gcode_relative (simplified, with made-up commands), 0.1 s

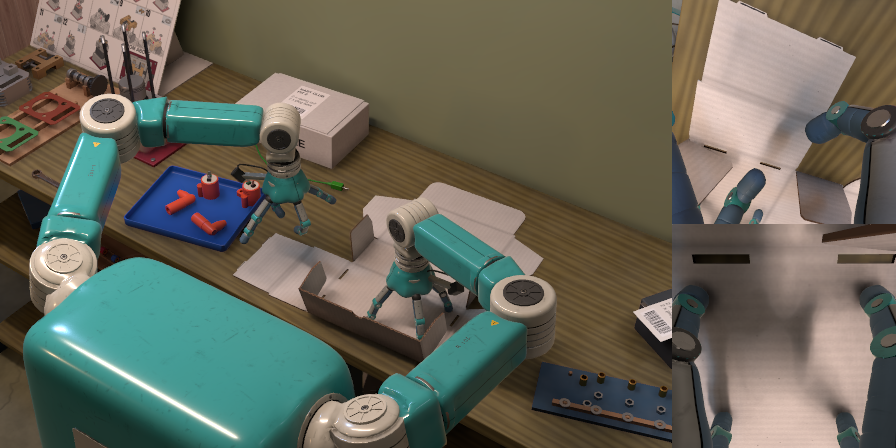R 495 -80 12, 0 0 -100, -73 69 0, 126, tips 0 -73 123, 73 0 122, 0 73 123, -73 0 123. L 503 186 93, 0 -4 -100, 37 93 -4, 43, tips 0 28 111, 96 0 108, 0 -28 111, -96 0 109. Base. Camera -624 -695 1296, 63 43 -64, 56 -83 -1

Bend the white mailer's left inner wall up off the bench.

T1 G91 G1 X0.0 Y0.0 Z0.0 A0.0 B0.0 C0.0 S116.8
T1 M100 (ring) -0.2 0.0 -0.9
T2 G91 G1 X-4.5 Y14.9 Z-6.7 A-0.5 B0.0 C4.1 S43.2
